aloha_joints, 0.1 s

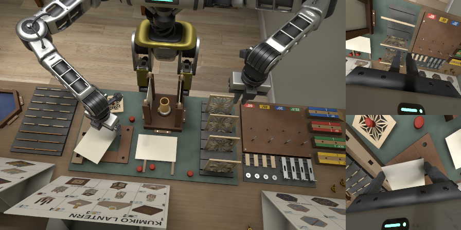R joints 89 35 -106 88 -90 80 -104, 469 -188 907, -8 -9 -99, 38 92 -11, 103. L joints 127 59 -120 108 -72 87 -137, 413 286 1083, 0 0 -100, 1 100 0, 16. Torso joints 455. Base. Camera 822 78 1746, -45 -1 -89, -8 100 3
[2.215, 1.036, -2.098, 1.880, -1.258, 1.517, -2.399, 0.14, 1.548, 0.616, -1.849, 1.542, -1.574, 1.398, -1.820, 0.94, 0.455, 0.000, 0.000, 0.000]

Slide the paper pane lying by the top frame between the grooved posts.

[2.215, 1.036, -2.098, 1.880, -1.258, 1.517, -2.399, 0.14, 1.575, 0.572, -1.840, 1.462, -1.499, 1.518, -1.564, 0.84, 0.455, 0.000, 0.000, 0.000]
